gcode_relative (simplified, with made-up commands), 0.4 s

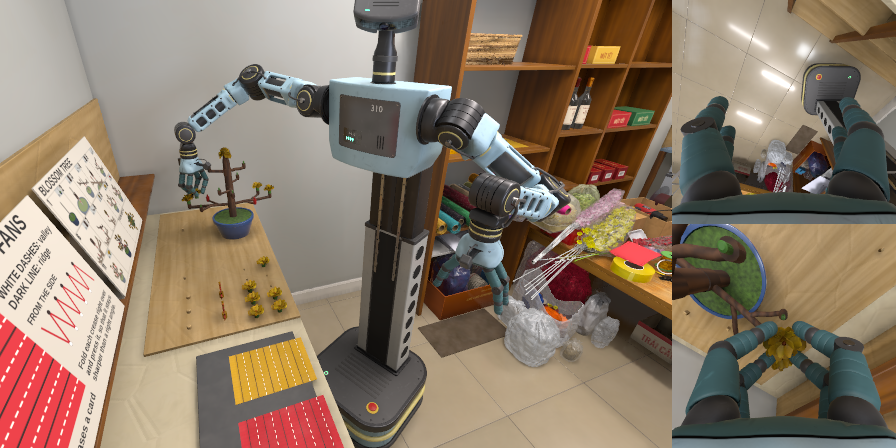R 312 -636 235, 0 0 -100, 96 29 0, 14, tips 19 -14 129, 19 16 130, -19 13 130, -19 -16 131. L 260 396 286, 0 0 -100, 0 -100 0, 112, tips 19 66 131, 19 -66 131, -19 -66 131, -19 66 131. Base. Camera 897 556 751, -68 -57 -47, -65 76 2

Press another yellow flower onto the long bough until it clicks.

T1 G91 G1 X-1.1 Y2.4 Z-8.5 A0.0 B0.0 C0.0 S0.2
T1 M100 (index) 0.5 -1.1 -0.2
T1 M100 (middle) 0.0 1.0 -0.6
T1 M100 (ring) 0.0 0.3 -0.9
